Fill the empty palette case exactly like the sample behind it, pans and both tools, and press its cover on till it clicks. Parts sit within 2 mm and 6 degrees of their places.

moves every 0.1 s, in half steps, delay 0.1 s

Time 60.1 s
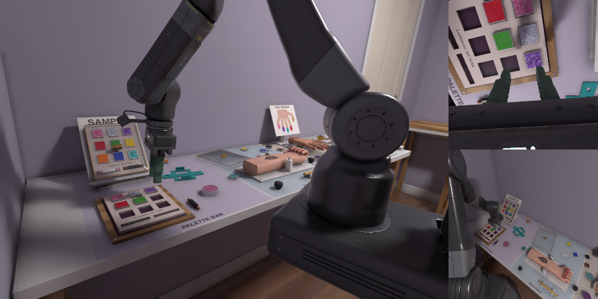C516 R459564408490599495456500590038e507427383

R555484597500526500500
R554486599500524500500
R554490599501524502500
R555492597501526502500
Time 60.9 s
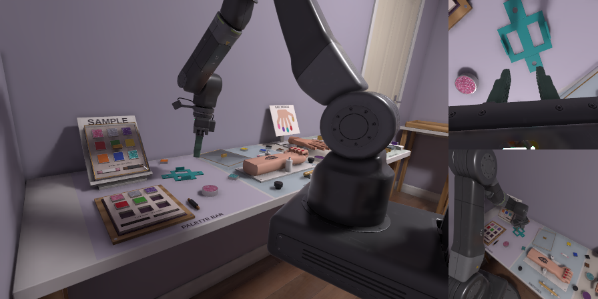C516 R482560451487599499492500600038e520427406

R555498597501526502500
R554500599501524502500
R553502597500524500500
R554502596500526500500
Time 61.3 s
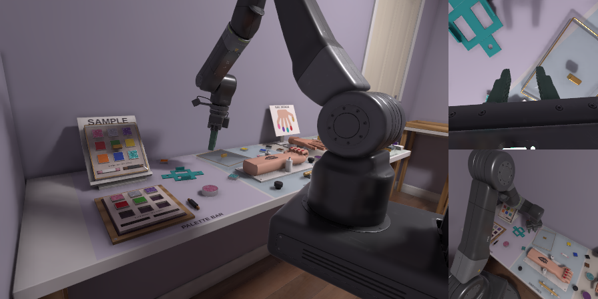C516 R494560473485599501511500599038e526431418

R554502596501526502500
R555504597503526501500
R553506597503524501500
R553508597501524502500
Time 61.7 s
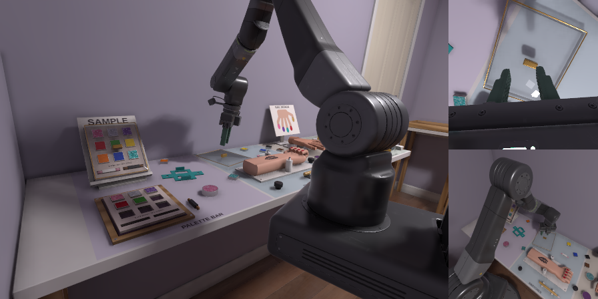C516 R506561495485599504530500595038e531438430

R553508597501526502500
R554510596503526501500
R553514594503524501500
R552518592503522501500
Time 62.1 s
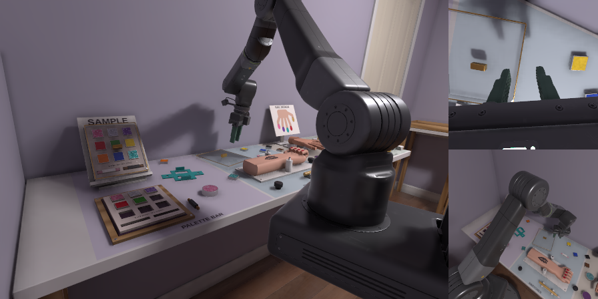C516 R517563516485599508548500588038e537447443

R546522582501516502500
R536526567
R524526544
R513524520
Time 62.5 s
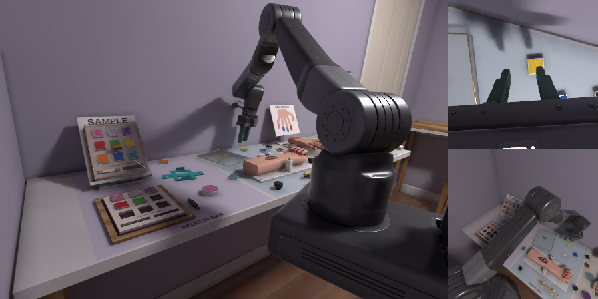C516 R526569533485598509556501583038e540459452

R506516506
hold
hold
hold
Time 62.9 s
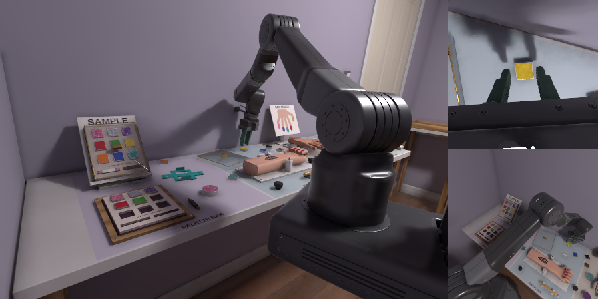C516 R527572535485598509556501583038e541461454

R499498498
R499500498
R500510500
R500522500
R502524499
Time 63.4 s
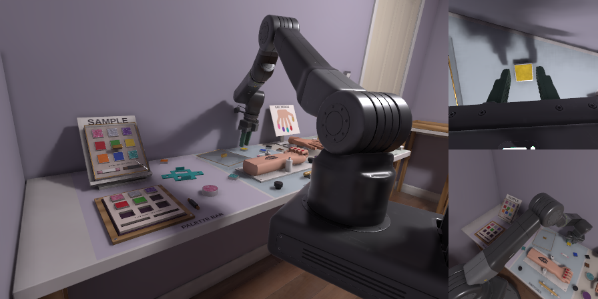C516 R527575536485598509556501583038e540463455

R501516497
R501508497
R501504497
hold
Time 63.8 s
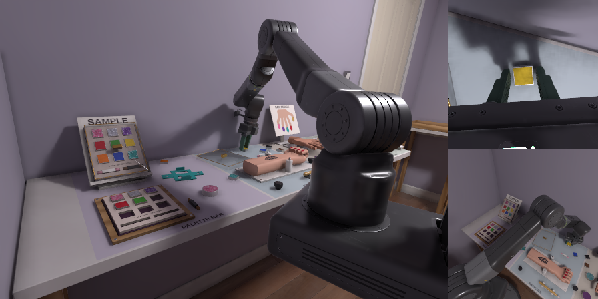C516 R527578536485598509556501583038e540464455

hold
R501498497502498499487
hold
hold
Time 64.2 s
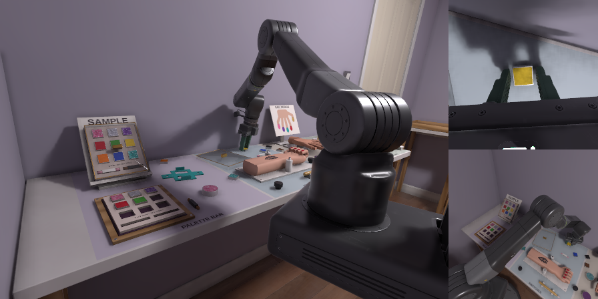C516 R527578536486598510555500584038e540464455

hold
hold
hold
R501488497500502500494
R500472496
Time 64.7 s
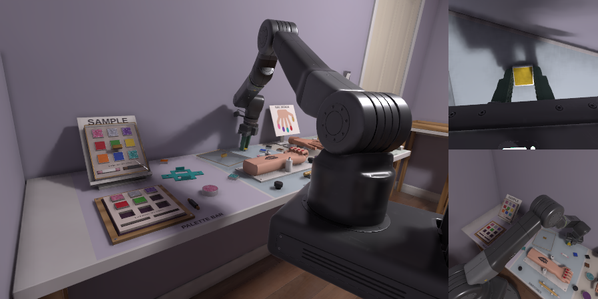C516 R527577536486598510555500583029e540464455

R491456482500502500500
R479446454500504500500
R466446429500506500500
R459456415500506500500
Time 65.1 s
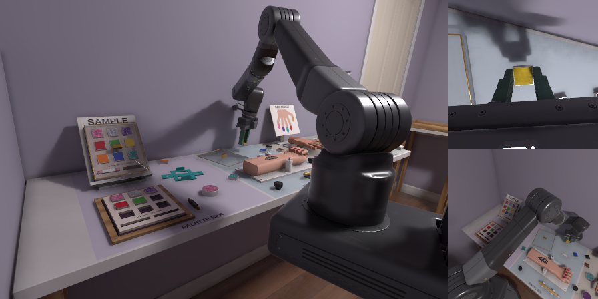C516 R523567527486598510558500582029e539453447

R455468408500506500500
R453474404498508501500
R454480402498508501500
R454484402500506500500
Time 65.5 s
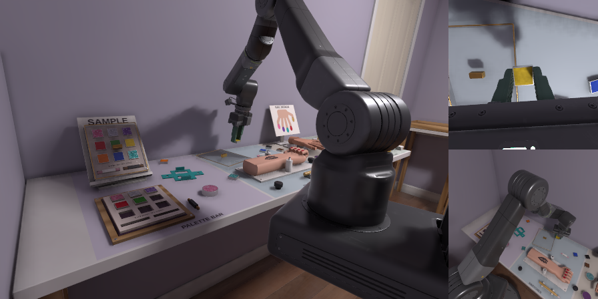C516 R513562507486598511562500578029e534440434

R454486402500506500500
R452488403500506500500
R452490403498508501500
R452492403498508501500
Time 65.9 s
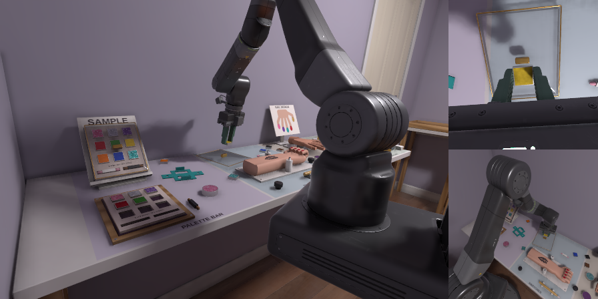C516 R503559486487598512566500575029e529431421

R454494402500506500500
R453496400500506500500
R451498401500506500500
R452500403498508501500
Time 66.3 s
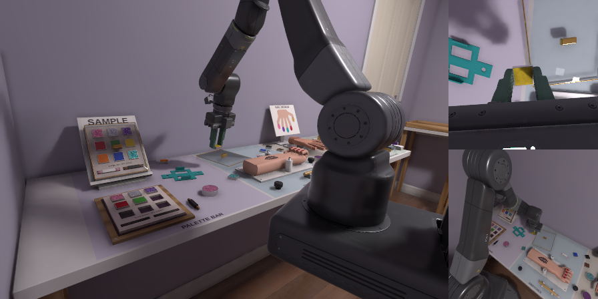C516 R492559465488598513570499571029e524426408

R452500403498508501500
R454502402500506500500
R454504402500506500500
R454504402498508501500
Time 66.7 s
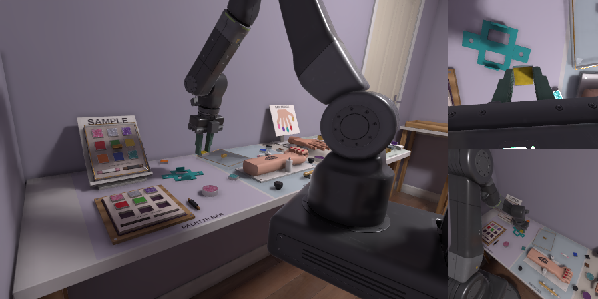C516 R482559443489598514574499567029e518424396

R454506402498508501500
R453510404498506501500
R453512404498506501500
R455514403500508500500
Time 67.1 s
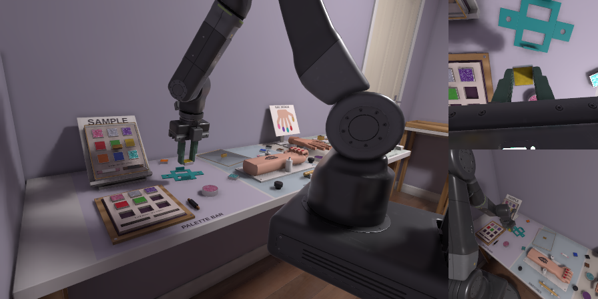C516 R471561422489598514577500563029e512424384

R456518405500506500500
R456522410499506503500
R461526421
R470532436498502501500
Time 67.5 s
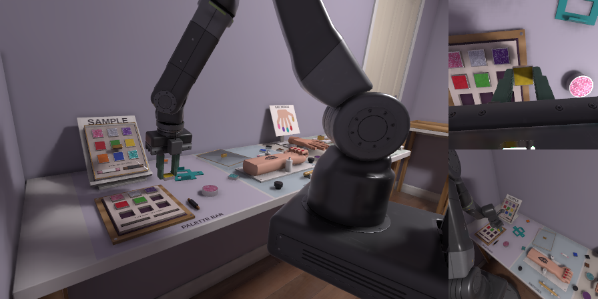C516 R462566403489598515580500560029e504427373

R481530458
R492526479
R499518494
hold
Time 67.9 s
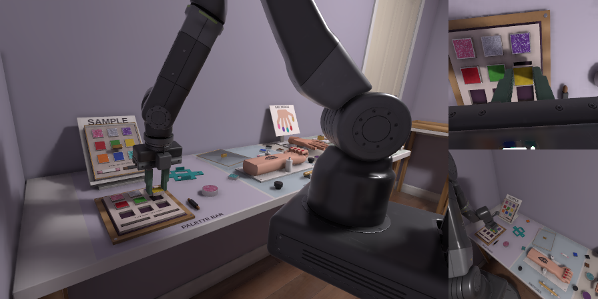C516 R459572397489598514580500560029e498431370

hold
hold
R501504502
R501508502
R500510500
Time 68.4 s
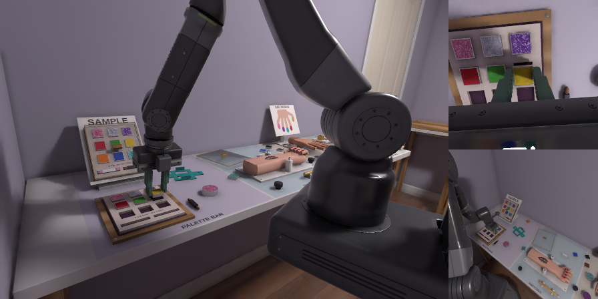C516 R459573397489598514580500560029e497432370

R500510500
R500508500
R503504501
R503504501
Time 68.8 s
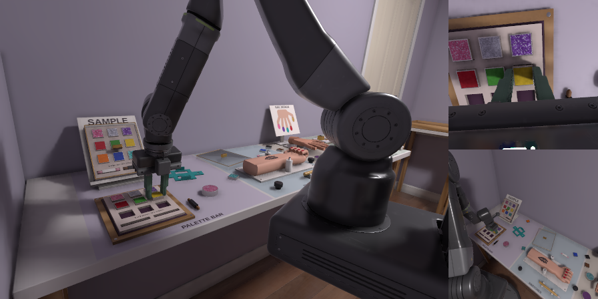C516 R459575397489598514580500560029e496433371

hold
hold
hold
R502492499
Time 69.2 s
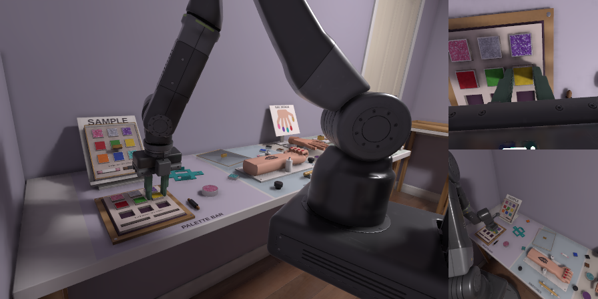C516 R459575397489598514580500560029e496433371

R502486499
R503488501
hold
hold
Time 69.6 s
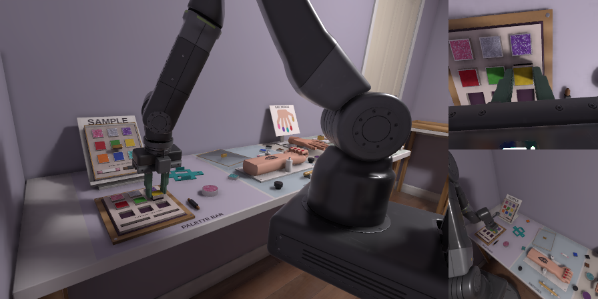C516 R459574397489598514580500560029e497432370

R502498499
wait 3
R500504500
R500508500
R503508501
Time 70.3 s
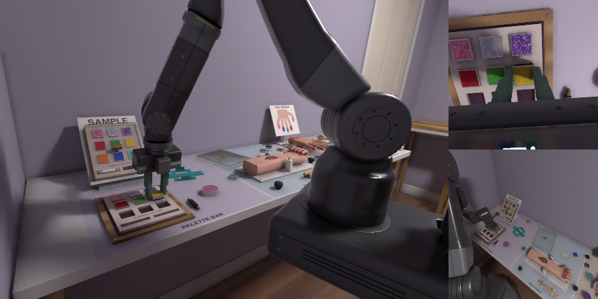C516 R458575397489598514580500560029e496433370

R503506501
hold
hold
hold
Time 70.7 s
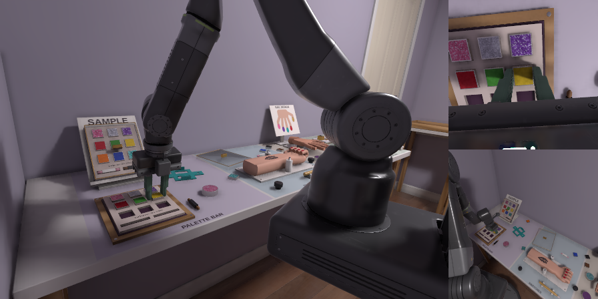C516 R459575397489598514580500560029e496433371

hold
R503500501500500500510
R503500501500500500505
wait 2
R501492502
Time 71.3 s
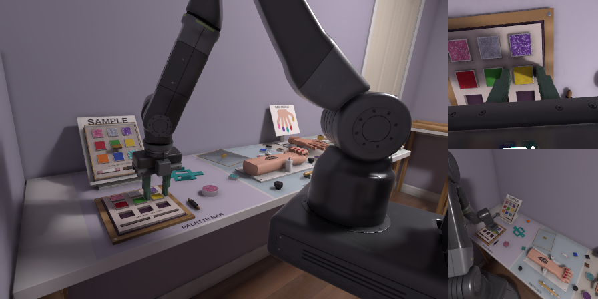C516 R459575397490598514580500560034e496433371

R501476502500502500500
R499460517500506500504
R494450544497512499500
R490452572497516499500
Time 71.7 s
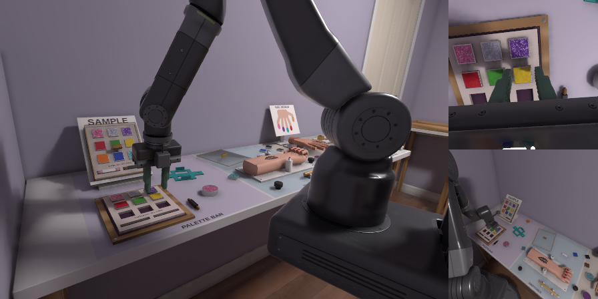C516 R458568401491599514583500556034e501429373

R486462588497518499500
R485474598499520498500
R485484601498520497500
R485490601497518499500
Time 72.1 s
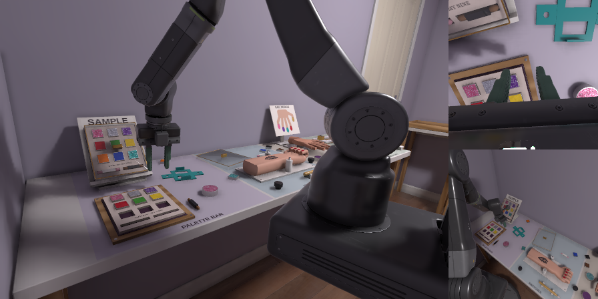C516 R454562422494599513590500543038e503430383

R485494601497518499500
R485496601497520499500
R483500602499520498500
R483504602499520498500
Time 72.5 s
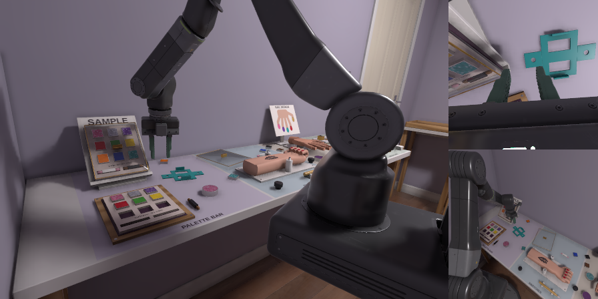C516 R450562444497599511595500530038e500436396

R483510602497518499500
R485514598498518501500
R485520594498518501500
R486524581498516501500
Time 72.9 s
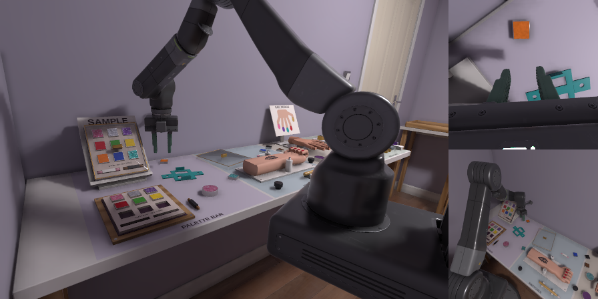C516 R446565466498600509599500516038e496447409

R490530565500510500500
R495528541
R497524518
R500516504
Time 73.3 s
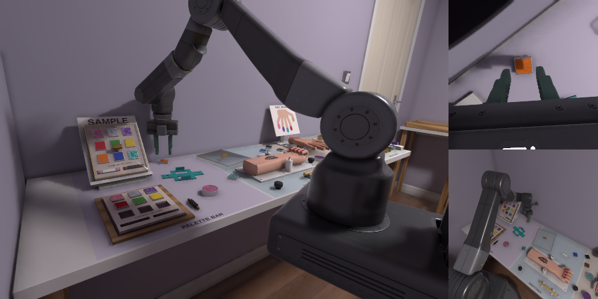C516 R444571476499600509599500512038e493455416

R500506500
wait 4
R501498497
hold
hold
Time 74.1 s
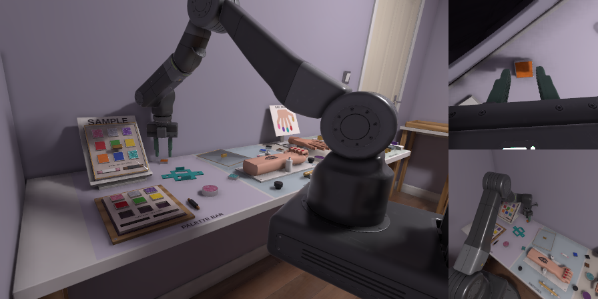C516 R444572476499600509599500512038e493456416

hold
R502512499
R502524499
R502524499
R502516499
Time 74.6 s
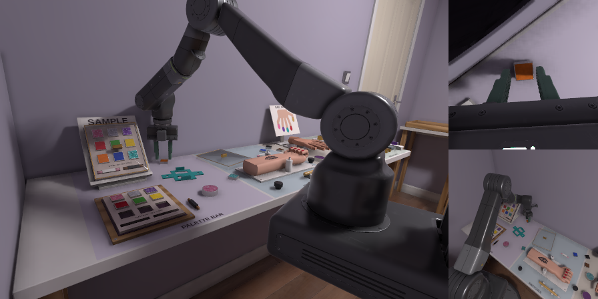C516 R444576476499600509599500512038e491458417

R502508499
R502504499
hold
R501500497500500500487
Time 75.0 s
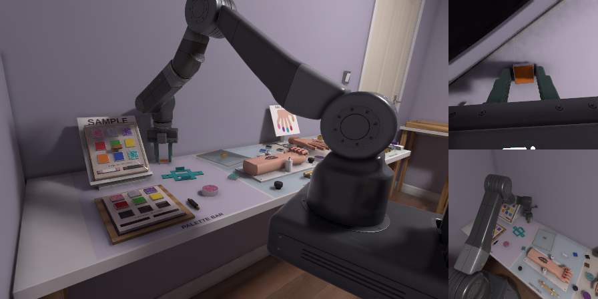C516 R444578476499600509599500512038e491459417

hold
hold
hold
hold
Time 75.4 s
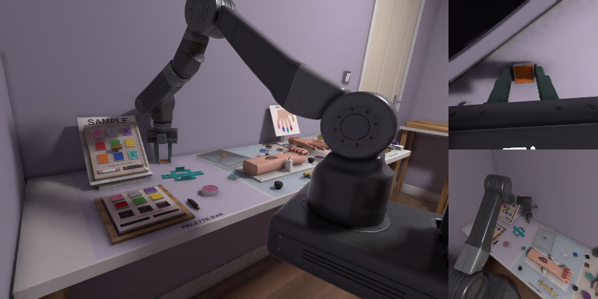C516 R444578476499600509599500512029e491459417

hold
R502496499
R504484495500498500494
R507468489500496500500
R512452467500492500500
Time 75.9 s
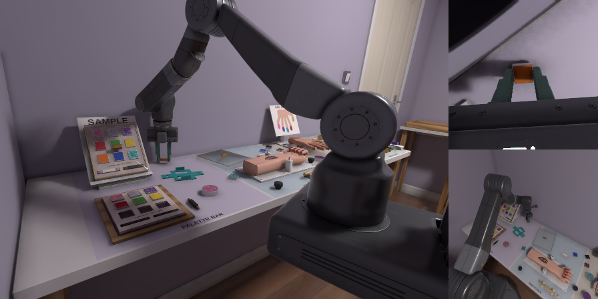C516 R445575475499600509599500513029e492456416

R517446440500490500500
R520448417500486500500
R517456405499484498500
R514466400499486498500
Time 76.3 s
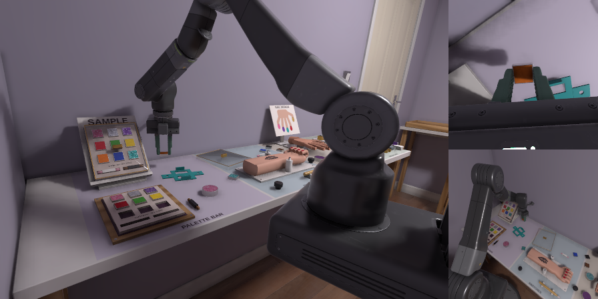C516 R448564459498600509597500523029e497443405

R512474397500486500500
R510480395498486501500
R509484393498486501500
R508488394499484498500
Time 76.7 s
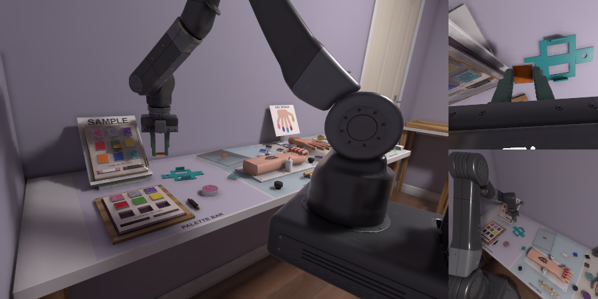C516 R450560436497600509594500533029e501433392

R507492393499484498500
R505496394498486501500
R505498394498486501500
R503502395500484500500
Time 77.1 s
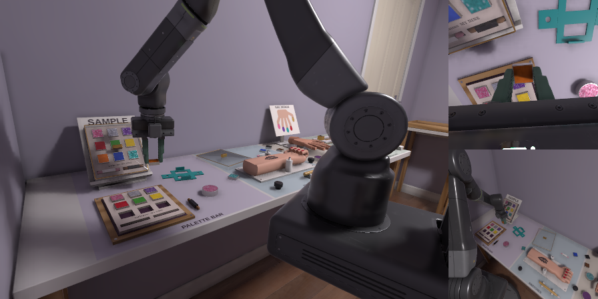C516 R451559413496600508590500544029e504428379

R502504393500484500500
R501510394500486500500
R500514397498486501500
R495522400498486501500
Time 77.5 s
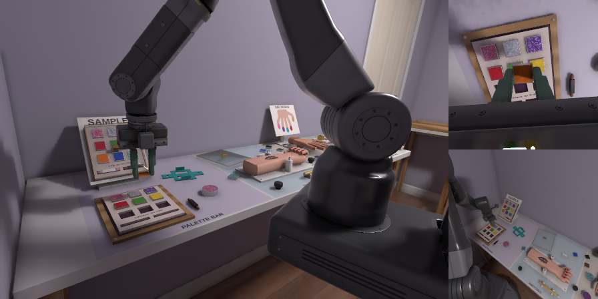C516 R451561390495600508584500554029e504427366

R493530408497486499500
R487538433
R486540462500496500500
R489534486
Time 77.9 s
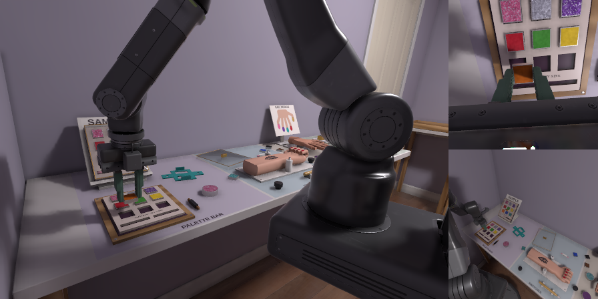C516 R449569374495600507580499560029e498431358

R493524500
R498510504
R502502503
hold
